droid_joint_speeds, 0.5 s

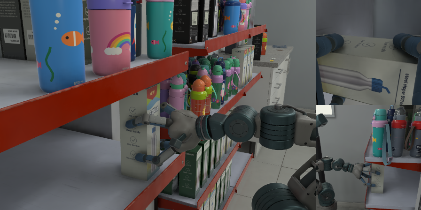R joints -36 -38 -50 143 28 14 47, 429 366 114, 67 69 -29, 65 -35 68, 108, tips 0 -62 157, 62 0 158, 0 65 158, -65 0 158. Torso joints 325. Camera -339 581 442, 91 -30 -29, -31 -95 1

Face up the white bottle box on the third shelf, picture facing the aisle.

[-0.06, 0.02, -0.10, -0.01, 0.05, 0.13, -0.06, 0.13, 0.000, -0.056, 0.001, 0.064, 0.000, 0.000, 0.000, 0.066, 0.000, -0.066, 0.000, 0.000, 0.000]
